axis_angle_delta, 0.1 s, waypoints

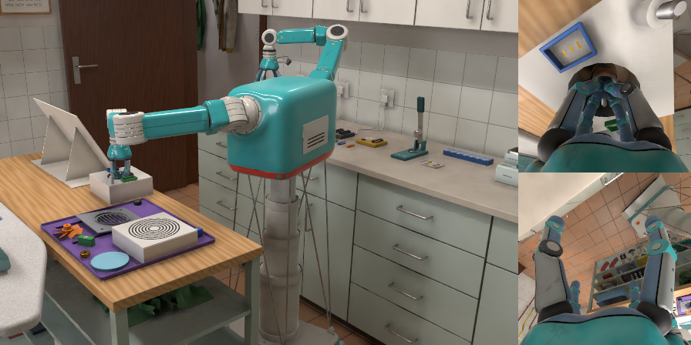R 325 -420 288, 0 0 -100, 0 100 0, 126, tips 0 -73 123, 72 0 123, 0 72 123, -72 0 123. L 452 373 56, -2 3 -100, 1 -100 -3, 1, tips 0 6 123, 7 0 123, 0 -8 123, -8 0 123. Base. Camera -953 1677 710, 51 -80 -32, -84 -54 1

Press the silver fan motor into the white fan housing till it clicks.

right position: 0.1 0.1 0.0; rotation: -0.47 -0.28 -0.84 0.1; index: 0.0 0.0 0.0; ring: 0.0 0.0 0.0
left position: 0.0 0.0 -0.2; rotation: -0.31 0.92 -0.21 0.4; gripper: 0.0; ring: 0.0 0.0 0.0
base: 0.0 0.0 0.0
